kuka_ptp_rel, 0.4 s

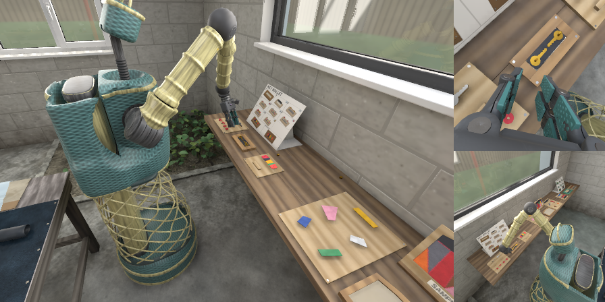R joints 137 -2 41 114 118 60 151, 614 20 94, 15 -40 -90, -93 -36 0, 34. Torso joints 597. Base. Camera 32 -1070 733, 36 74 -57, 90 -44 1

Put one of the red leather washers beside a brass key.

PTP_REL {A1 -2.64, A2 -4.40, A3 2.87, A4 -4.43, A5 2.31, A6 1.84, A7 2.50}
SET_torso({t1 1.5})
